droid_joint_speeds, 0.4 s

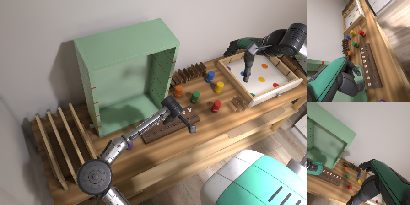R joints 157 37 -91 77 -78 103 -138, 466 -170 558, 0 0 -100, 100 0 0, 96, tips 15 -12 123, 21 106 124, 4 106 125, -13 107 122, -28 104 102. L joints 125 33 -96 104 95 -68 6, 501 14 242, 12 28 -95, -47 86 19, 9, tips 15 -29 124, 15 -64 125, 6 -44 74, -10 -40 66, -21 -39 60. Torso joints 193. Base. Camera 57 345 1126, 51 -28 -81, -36 -93 10

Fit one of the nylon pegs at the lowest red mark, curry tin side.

[0.00, 0.01, 0.00, 0.01, 0.00, 0.00, 0.00, 0.00, 0.000, 0.000, 0.000, 0.000, 0.000, 0.000, 0.000, 0.000, 0.000, 0.000, 0.000, 0.000, 0.000, 0.000, 0.000, 0.00, -0.01, 0.00, 0.00, 0.00, 0.00, 0.01, 0.90, 0.000, 0.000, 0.000, 0.000, 0.000, 0.000, 0.000, 0.000, 0.000, 0.000, 0.000, 0.000, 0.000, 0.000, 0.000, 0.000, 0.148, 0.022, 0.133]
